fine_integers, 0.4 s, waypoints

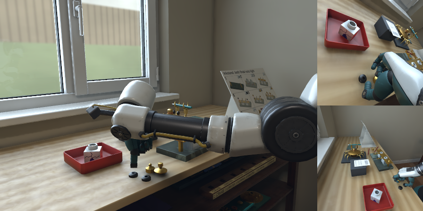R 607 -334 35, 0 0 -100, 38 -93 0, 21, tips 16 22 107, 17 72 108, 6 44 74, -10 40 66, -22 39 59. Base. Camera 340 273 317, 30 -94 -18, -95 -30 -2
60687,-33374,3545,30817,6077,64,2104,1644,2192,10679,1658,7236,10753,593,4356,7397,-959,4002,6577,-2153,3913,5942,0,0,0

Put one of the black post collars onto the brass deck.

60480,-33436,-546,30821,6085,42,2079,1646,2187,10680,1627,7243,10754,594,4357,7407,-960,4002,6585,-2112,3869,5895,9,13,1
